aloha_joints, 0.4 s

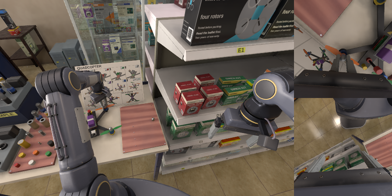R joints -18 -7 3 108 -18 87 23, 307 -204 305, 0 0 -100, 0 100 0, 110. L joints 14 42 -13 74 -12 57 45, 530 421 60, 0 0 -100, -89 45 0, 18. Torso joints 541. Base. Camera 51 19 701, 68 16 -72, 23 -97 0
[0.247, 0.731, -0.231, 1.293, -0.201, 0.994, 0.792, 0.16, -0.317, -0.126, 0.053, 1.890, -0.319, 1.512, 0.409, 1.00, 0.541, 0.000, 0.000, 0.000]

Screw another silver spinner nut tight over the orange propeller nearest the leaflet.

[0.320, 0.723, -0.107, 1.292, -0.299, 1.008, 0.269, 0.00, -0.317, -0.126, 0.053, 1.890, -0.320, 1.512, 0.410, 1.00, 0.541, 0.000, 0.000, 0.000]
